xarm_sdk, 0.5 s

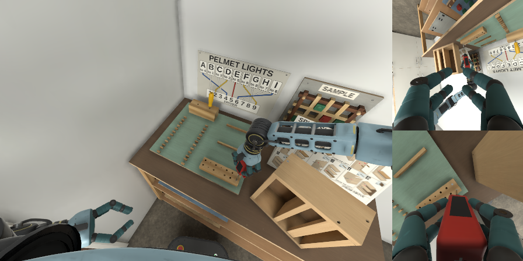R 435 -142 204, -3 -1 -100, -82 -57 3, 33, tips 20 -23 129, 19 27 130, -19 23 130, -19 -25 131. L 181 220 293, 42 -81 -41, 91 39 17, 18, tips 19 17 131, 19 -17 131, -19 -17 131, -19 16 131. Base. Head 8 52. Camera 127 12 806, 61 8 -79, 14 -99 0
right.set_servo_cartesian([435.5, -142.0, 203.9, 178.3, 0.2, -55.0])
right.set_gripper_position(252)
right.move_thumb(19.6, -22.8, 129.2)
right.move_index(18.6, 26.5, 130.2)
right.move_middle(-18.6, 23.3, 129.9)
right.move_ring(-18.6, -25.2, 130.6)
left.set_servo_cartesian([181.1, 219.5, 293.2, 157.2, 63.3, 92.5])
left.set_gripper_position(135)
left.move_thumb(18.5, 16.8, 131.2)
left.move_index(18.6, -17.2, 131.2)
left.move_middle(-18.6, -16.7, 130.9)
left.move_ring(-18.6, 16.4, 131.0)
base.move(0.0, 0.0, 0.0)
head.move(7.9, 51.9)

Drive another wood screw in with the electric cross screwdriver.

right.set_servo_cartesian([435.6, -142.3, 201.3, 178.3, 0.2, -55.1])
right.set_gripper_position(142)
right.move_thumb(18.5, 14.7, 106.8)
right.move_index(18.6, -28.7, 88.1)
right.move_middle(-18.6, -28.7, 88.9)
right.move_ring(-18.6, 28.8, 86.6)
left.set_servo_cartesian([181.5, 219.5, 293.1, 157.1, 63.3, 92.3])
left.move_thumb(19.0, 16.8, 131.3)
left.move_middle(-18.6, -16.2, 131.1)
left.move_ring(-18.6, 16.6, 131.1)
